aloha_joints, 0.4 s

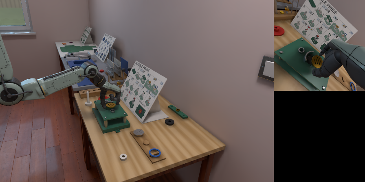R joints 3 -2 105 1 -66 0, 563 -2 876, -1 2 -100, 100 -5 -1, 41, tips 19 16 149, 19 100 150, 8 52 82, -13 49 72. Torso joints 765. Base. Camera 80 -871 1397, 56 72 -40, 80 -60 3
[0.053, -0.042, 1.825, 0.015, -1.149, 0.004, 0.36, 0.019, 0.016, 0.149, 0.019, 0.100, 0.150, 0.008, 0.052, 0.082, -0.013, 0.049, 0.072, 0.765, 0.000, 0.000, 0.000]

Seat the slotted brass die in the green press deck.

[-0.109, -0.026, 1.805, -0.370, -1.249, 0.640, 0.36, 0.019, 0.015, 0.149, 0.019, 0.098, 0.150, 0.008, 0.052, 0.089, -0.013, 0.049, 0.079, 0.765, 0.000, 0.000, 0.000]
